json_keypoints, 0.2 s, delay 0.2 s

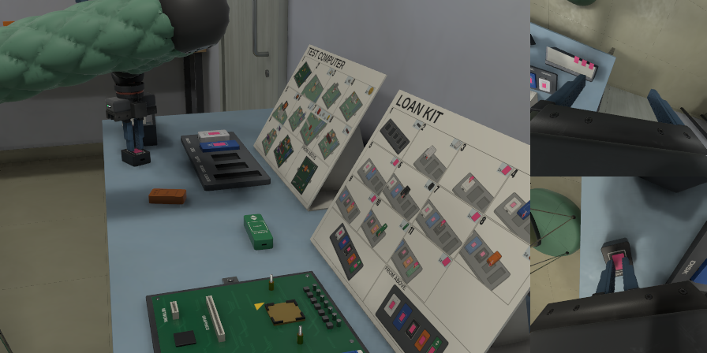R 566 79 44, 1 0 -100, 95 31 1, 14. L 532 519 358, 0 0 -100, 0 100 0, 110. Camera 323 -1234 466, 38 85 -36, 91 -41 0
{"right": {"points": [565.4, 78.5, 164.2, 549.9, 73.3, 44.1, 582.3, 83.7, 44.3]}, "left": {"points": [532.0, 518.9, 478.0, 531.7, 583.8, 357.9, 531.8, 453.8, 358.0]}}

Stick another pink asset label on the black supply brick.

{"right": {"points": [565.4, 79.0, 160.1, 553.6, 74.9, 40.0, 578.6, 83.1, 40.2]}, "left": {"points": [532.0, 518.9, 477.8, 531.9, 583.9, 357.8, 531.9, 453.9, 357.9]}}
